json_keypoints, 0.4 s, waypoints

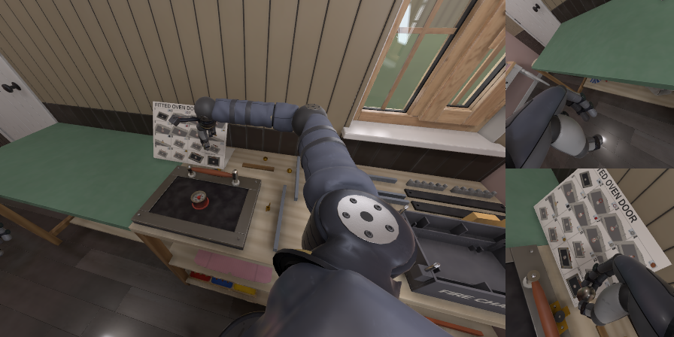R 637 -405 187, -1 0 -100, 89 -46 -1, 18, tips 15 29 124, 24 63 125, 6 62 125, -10 43 56, -22 42 51. L 739 207 153, 0 0 -100, -97 22 0, 29, tips 15 -24 125, 24 -69 125, 6 -69 126, -10 -40 66, -21 -39 60. Base. Head -51 42. Camera 104 -65 597, 47 -57 -67, -77 -63 0
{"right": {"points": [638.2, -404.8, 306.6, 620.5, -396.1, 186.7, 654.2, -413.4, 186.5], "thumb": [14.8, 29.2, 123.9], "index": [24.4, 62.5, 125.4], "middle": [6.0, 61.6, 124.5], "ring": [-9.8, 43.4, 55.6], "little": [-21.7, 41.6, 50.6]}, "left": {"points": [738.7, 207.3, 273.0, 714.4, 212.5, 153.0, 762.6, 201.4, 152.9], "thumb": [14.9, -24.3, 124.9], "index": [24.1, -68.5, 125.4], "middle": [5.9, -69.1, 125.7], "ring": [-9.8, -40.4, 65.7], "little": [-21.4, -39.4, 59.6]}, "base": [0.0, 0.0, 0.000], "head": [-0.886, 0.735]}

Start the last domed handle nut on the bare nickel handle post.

{"right": {"points": [668.6, -360.4, 291.2, 656.6, -360.4, 171.2, 679.9, -359.9, 171.2], "thumb": [16.7, 47.6, 118.1], "index": [22.5, 53.0, 122.4], "middle": [6.2, 54.3, 121.9], "ring": [-10.0, 42.8, 55.8], "little": [-21.3, 41.6, 50.6]}, "left": {"points": [738.4, 207.3, 273.1, 714.1, 212.6, 153.2, 762.4, 201.4, 153.1], "thumb": [15.0, -24.0, 124.9], "ring": [-9.8, -39.8, 64.9], "little": [-21.1, -38.9, 59.3]}}
